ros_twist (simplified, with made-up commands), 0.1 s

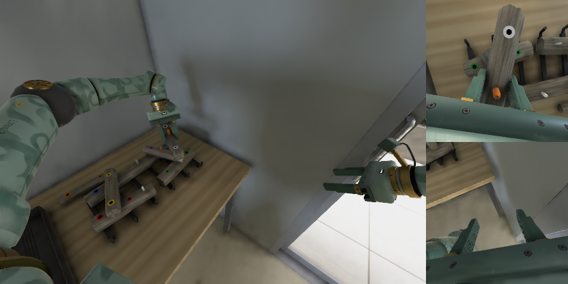R 522 -217 193, 34 61 -71, 87 -49 0, 66. L 538 350 175, -22 -25 -94, -74 67 0, 39. Base. Head 20 41. Camera 147 29 578, 71 25 -66, 34 -94 0

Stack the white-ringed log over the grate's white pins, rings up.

right_twist: {linear: {x: 0.000, y: 0.000, z: 0.000}, angular: {x: 0.00, y: 0.00, z: 0.00}}
right_gripper: {position: 0.066}
left_twist: {linear: {x: -0.059, y: 0.028, z: 0.000}, angular: {x: 0.00, y: 0.00, z: 0.00}}
left_gripper: {position: 0.029}
cmd_vel: {linear: {x: 0.000, y: 0.000}, angular: {z: 0.00}}
head: {pan: 0.00, tilt: 0.00}
